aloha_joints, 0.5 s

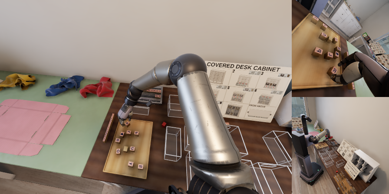R joints 118 13 21 85 12 -54 -125, 459 -42 42, -2 3 -100, -48 88 4, 18, tips 12 18 104, 12 60 105, 6 37 62, -8 34 55. Torso joints 702. Base. Head -20 49. Camera 124 -28 611, 62 -22 -76, -34 -94 0
[2.053, 0.234, 0.367, 1.482, 0.208, -0.946, -2.179, 0.22, 0.012, 0.018, 0.104, 0.012, 0.060, 0.105, 0.006, 0.037, 0.062, -0.008, 0.034, 0.055, 0.702, 0.000, 0.000, 0.000, -0.349, 0.856]

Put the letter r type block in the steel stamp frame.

[2.016, 0.232, 0.370, 1.466, 0.204, -0.929, -2.190, 0.22, 0.012, 0.018, 0.104, 0.012, 0.060, 0.105, 0.006, 0.037, 0.062, -0.008, 0.034, 0.055, 0.702, 0.000, 0.000, 0.000, -0.346, 0.855]
